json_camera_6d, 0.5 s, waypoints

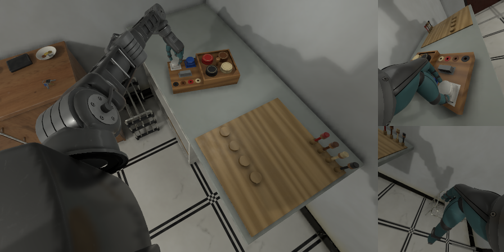R 342 646 321, 0 44 90, 95 -28 14, 96, tips 15 -12 123, 21 106 124, 4 106 125, -13 107 122. L -72 -354 907, 0 44 90, -85 -47 23, 25, tips 16 -17 125, 14 -71 125, 7 -44 69, -10 -42 62. Base. Head 72 64. Camera 1500, 0 -44 -90
{"right": {"position": [0.342, 0.646, 0.321], "rotation": [-0.311, -0.854, 0.416, 0.950, -0.280, 0.136], "gripper": 0.096, "thumb": [0.015, -0.012, 0.123], "index": [0.021, 0.106, 0.124], "middle": [0.004, 0.106, 0.125], "ring": [-0.013, 0.107, 0.122]}, "left": {"position": [-0.072, -0.354, 0.907], "rotation": [-0.525, 0.766, -0.370, -0.851, -0.473, 0.229], "gripper": 0.025, "thumb": [0.016, -0.017, 0.125], "index": [0.014, -0.071, 0.125], "middle": [0.007, -0.044, 0.069], "ring": [-0.010, -0.042, 0.062]}, "base": [0.000, 0.000, 0.000], "head": [1.255, 1.117]}

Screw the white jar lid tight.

{"right": {"position": [0.342, 0.646, 0.321], "rotation": [-0.311, -0.854, 0.416, 0.950, -0.280, 0.136], "gripper": 0.096, "thumb": [0.015, -0.012, 0.123], "index": [0.021, 0.106, 0.124], "middle": [0.004, 0.106, 0.125], "ring": [-0.013, 0.107, 0.122]}, "left": {"position": [-0.071, -0.354, 0.907], "rotation": [-0.525, 0.766, -0.370, -0.851, -0.473, 0.229], "gripper": 0.006, "thumb": [0.010, -0.037, 0.121], "index": [0.020, -0.053, 0.121], "middle": [0.007, -0.045, 0.068], "ring": [-0.010, -0.042, 0.061]}, "base": [0.000, 0.000, 0.000], "head": [1.253, 1.117]}
